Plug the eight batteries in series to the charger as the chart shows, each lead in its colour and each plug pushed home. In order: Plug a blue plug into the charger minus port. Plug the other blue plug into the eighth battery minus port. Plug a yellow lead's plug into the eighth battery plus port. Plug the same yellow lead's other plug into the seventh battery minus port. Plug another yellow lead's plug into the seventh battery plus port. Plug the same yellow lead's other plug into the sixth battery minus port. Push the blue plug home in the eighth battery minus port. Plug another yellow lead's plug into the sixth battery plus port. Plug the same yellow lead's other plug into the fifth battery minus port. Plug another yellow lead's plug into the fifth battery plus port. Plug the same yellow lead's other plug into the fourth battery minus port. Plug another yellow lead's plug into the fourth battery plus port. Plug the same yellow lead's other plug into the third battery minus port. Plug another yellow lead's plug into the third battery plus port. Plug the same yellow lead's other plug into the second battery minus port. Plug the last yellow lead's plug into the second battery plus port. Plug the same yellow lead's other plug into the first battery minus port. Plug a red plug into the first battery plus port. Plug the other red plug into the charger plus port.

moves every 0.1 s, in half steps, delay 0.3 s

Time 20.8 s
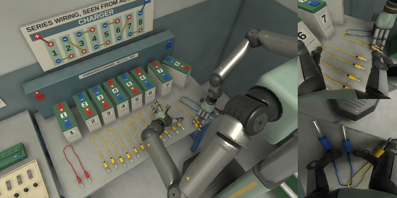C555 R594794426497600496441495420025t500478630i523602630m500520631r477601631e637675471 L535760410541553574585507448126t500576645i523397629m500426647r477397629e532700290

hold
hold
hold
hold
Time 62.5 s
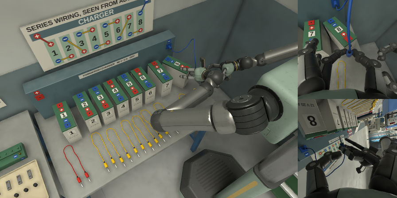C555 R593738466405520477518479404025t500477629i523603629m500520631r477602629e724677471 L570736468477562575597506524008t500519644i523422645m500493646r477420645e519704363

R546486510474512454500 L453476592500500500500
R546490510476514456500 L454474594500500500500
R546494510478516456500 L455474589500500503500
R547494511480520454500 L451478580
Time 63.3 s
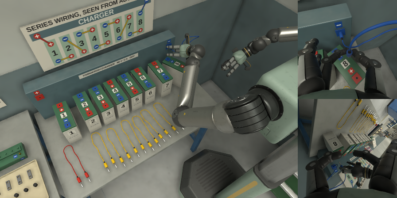C555 R612733471427565478476446419026t500477629i523603629m500521631r477603629e733658469 L551728506475563574597510524008t500519644i523422645m500493646r477420645e543715378

R544494508488528457500 L464518486
R541496508490528458500 L481510491
R537498507491526462500
R530498506495520470500
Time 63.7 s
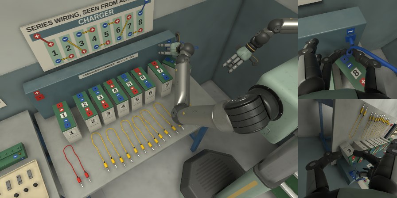C555 R624733474450584480442450435026t500477629i523603629m500521631r477603629e731653472 L538731509476563574597510523008t500519644i523422645m500493646r477420645e541715378

R519498504498514479500
R508498500
R503498497501502496500
hold
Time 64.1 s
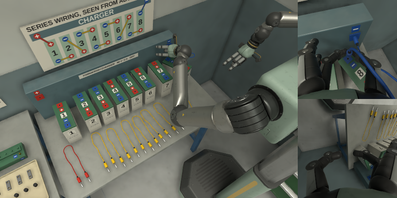C555 R632733476467593482423463449026t500477629i523603629m500521631r477603629e727651475 L536732508476563574597510523008t500519644i523422645m500493646r477420645e540715377

hold
hold
hold
R498500496
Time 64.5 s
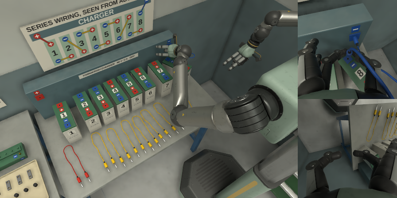C555 R633733476472594483419467451026t500477629i523603629m500521631r477603629e725651476 L536732508476562574597510523008t500519644i523422645m500493646r477420645e540715377

L497496497
R498498496
hold
hold
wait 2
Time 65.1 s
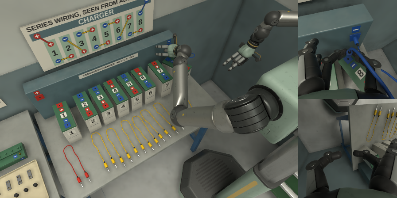C555 R633733476472594483419467451026t500477629i523603629m500521631r477603629e725651476 L536732508476562574597510523008t500519644i523422645m500493646r477420645e540715377

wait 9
L500504494493496496500
L500510494485492489500
L501514496481490485500
L501518496480490487500
L500516494484492491500
L500514494490494493500
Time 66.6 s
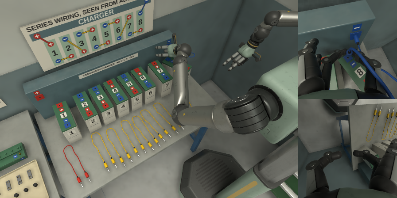C555 R633733476472594483419467451026t500477629i523603629m500521631r477603629e725651476 L536733508476567570596508526008t500519644i523422645m500493646r477420645e543715380

L500514494
L498516496
L497522497
L496528496499500501500
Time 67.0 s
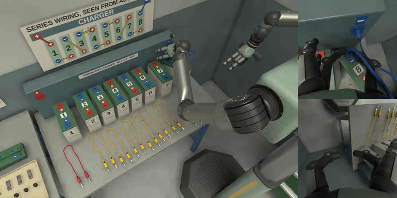C555 R633733476472594483419467451026t500477629i523603629m500521631r477603629e725651476 L536737507478577560595504531008t500519644i523422645m500493646r477420645e549714385

L495536493
L494548492e486498492
L495556490496500502500e486500492
R497498497 L496522499t500483493m500521486
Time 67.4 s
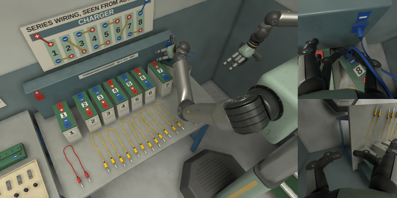C555 R633733476471594484419467451026t500477629i523603629m500521631r477603629e725651476 L536740508477576561595503531008t500519644i523422645m500493645r477420645e549714385

L497516494
Lr500503501
Lt500483492m500523485
hold
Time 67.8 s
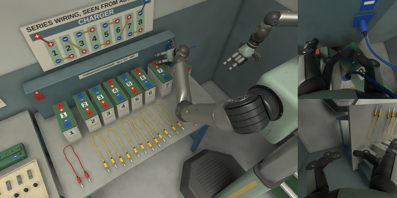C555 R633733476472594483419467451026t500477629i523603629m500521631r477603629e725651476 L536747507476577560595506531000t500514642i523422645m500502641r477418643e546714383

Lr500505502
L497512494t500483492
L497516494
L497518494
